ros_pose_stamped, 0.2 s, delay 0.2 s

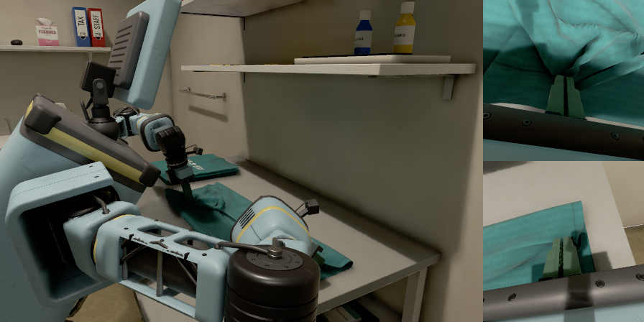R 550 -294 807, 74 1 -67, 1 -100 0, 3. L 428 189 819, 25 0 -97, 0 -100 0, 2. Base. Camera 55 -799 1236, 48 83 -27, 86 -50 0
right_pose: {position: {x: 0.5496, y: -0.2944, z: 0.8069}, orientation: {x: -0.914, y: -0.005, z: -0.406, w: 0.004}}
right_gripper: {position: 0.0027}
left_pose: {position: {x: 0.4279, y: 0.1888, z: 0.8194}, orientation: {x: 0.992, y: -0.001, z: 0.127, w: 0.001}}
left_gripper: {position: 0.0023}
base: {forward: 0.0000, left: 0.0000, turn_left: 0.000}

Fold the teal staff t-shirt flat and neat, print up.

right_pose: {position: {x: 0.5497, y: -0.2944, z: 0.8063}, orientation: {x: -0.914, y: -0.005, z: -0.405, w: 0.004}}
right_gripper: {position: 0.0036}
left_pose: {position: {x: 0.4279, y: 0.1888, z: 0.8204}, orientation: {x: 0.992, y: -0.001, z: 0.127, w: 0.001}}
left_gripper: {position: 0.0373}
